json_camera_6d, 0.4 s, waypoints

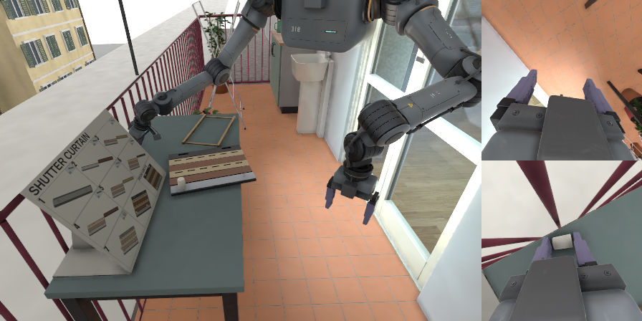R -474 -69 1253, -44 63 64, 29 -58 76, 46. L 294 137 768, 3 84 54, -79 -32 53, 94. Base. Camera 639, -3 -84 -54
{"right": {"position": [-0.474, -0.069, 1.253], "rotation": [-0.852, -0.519, -0.071, 0.289, -0.578, 0.763], "gripper": 0.046}, "left": {"position": [0.294, 0.137, 0.768], "rotation": [-0.618, 0.442, -0.651, -0.786, -0.316, 0.532], "gripper": 0.094}, "base": [0.000, 0.000, 0.000]}

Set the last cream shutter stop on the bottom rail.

{"right": {"position": [-0.474, -0.062, 1.259], "rotation": [-0.852, -0.519, -0.071, 0.288, -0.578, 0.764], "gripper": 0.046}, "left": {"position": [0.294, 0.137, 0.768], "rotation": [-0.618, 0.442, -0.650, -0.786, -0.316, 0.532], "gripper": 0.094}, "base": [0.000, 0.000, 0.000]}
